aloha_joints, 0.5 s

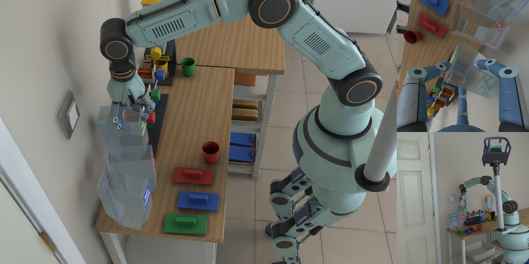R joints -14 34 68 -1 71 14, 579 143 1090, 1 1 -100, 100 0 1, 57, tips 0 -34 146, 34 19 146, -32 17 146. Torso joints 302. Base. Camera 317 843 1878, 7 -64 -76, -99 -10 -1
[-0.242, 0.596, 1.194, -0.021, 1.242, 0.247, 0.40, 0.000, -0.034, 0.146, 0.034, 0.019, 0.146, -0.032, 0.017, 0.146, 0.302, 0.000, 0.000, 0.000]

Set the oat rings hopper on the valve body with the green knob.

[-0.183, 0.507, 1.037, -0.014, 1.488, 0.183, 0.29, 0.000, -0.026, 0.144, 0.020, 0.014, 0.142, -0.018, 0.013, 0.142, 0.302, 0.000, 0.000, 0.000]
